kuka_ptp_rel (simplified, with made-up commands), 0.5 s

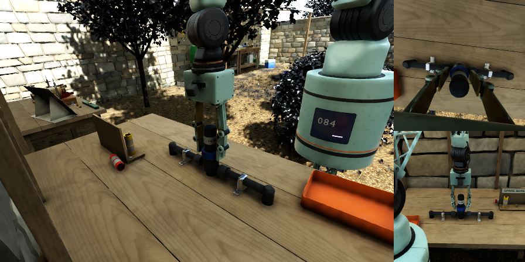R joints 26 42 133 -1 5 156, 530 -245 98, 0 0 -100, -2 -100 0, 70. Torso joints 241. Camera 944 116 411, -64 -65 -42, -69 72 -5

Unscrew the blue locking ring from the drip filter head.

PTP_REL {A1 0.00, A2 0.06, A3 -0.03, A4 -0.16, A5 -0.02, A6 10.67}
